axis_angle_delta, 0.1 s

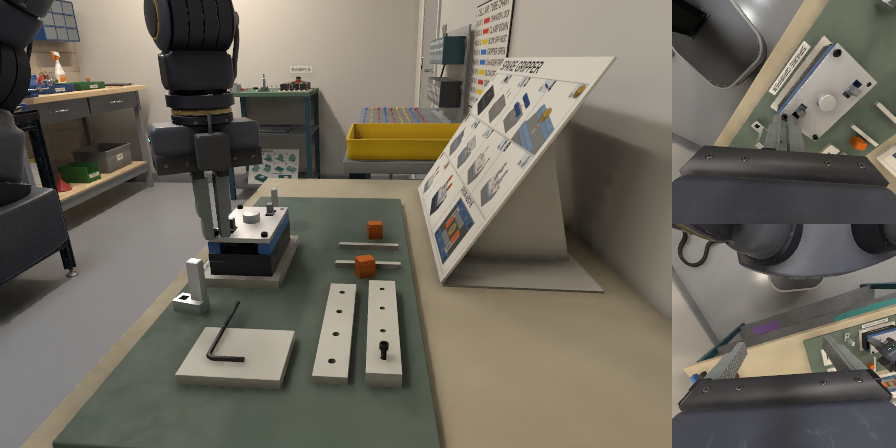R 274 -121 320, 0 0 -100, 0 100 0, 110. L 410 197 83, 0 0 -100, 71 70 0, 7. Base. Camera 693 -208 266, -29 89 -36, 95 31 -1

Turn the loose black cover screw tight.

right position: 0.0 0.0 0.0; rotation: -0.42 -0.91 0.00 0.1
left position: -0.1 0.0 0.0; rotation: 0.00 0.01 -1.00 7.5; gripper: 0.0
base: 0.0 0.0 0.0
